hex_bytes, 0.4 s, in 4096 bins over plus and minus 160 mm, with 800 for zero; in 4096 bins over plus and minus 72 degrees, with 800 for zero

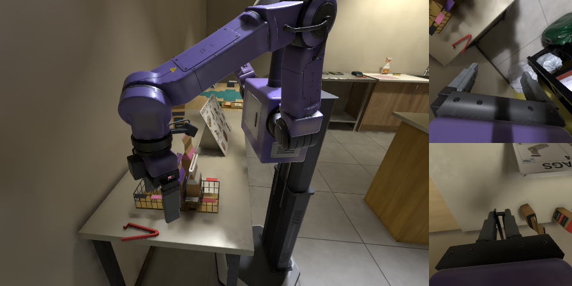R -70 317 1486, -6 100 1, -5 0 -100, 21. L -107 303 315, 0 100 0, 60 0 -80, 94. Base. Camera 1440, 1 47 88, 100 -2 0

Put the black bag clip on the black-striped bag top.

800800800800800800CDF8008008008008008000007FF80091D
